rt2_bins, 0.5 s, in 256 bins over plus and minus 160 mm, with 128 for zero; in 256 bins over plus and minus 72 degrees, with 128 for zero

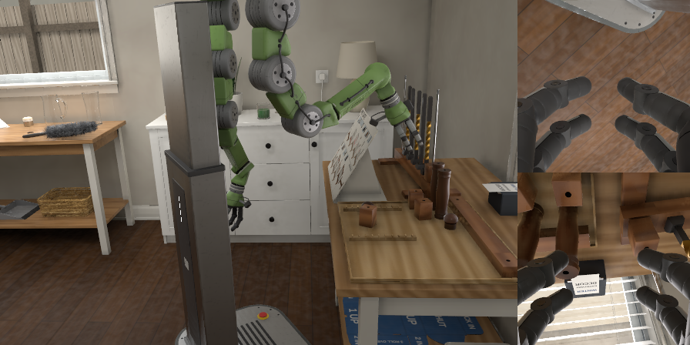R 576 -204 992, 47 -16 -87, 49 86 10, 56, tips 18 -36 147, 18 36 146, -18 36 147, -18 -36 146. L 75 288 607, -36 -2 -93, -88 -33 34, 20, tips 18 18 146, 18 -18 146, -18 -18 146, -18 18 146. Base. Camera -497 -1349 1402, 39 87 -31, 91 -42 -5

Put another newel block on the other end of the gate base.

0 116 108 54 121 129 121 142 128 128 128 128 128 128 128 128 128 128 128 128 128 128 128 128 128 128 214 128 128 128 128 128 128 128 128 128 128 128 128 128 128 128
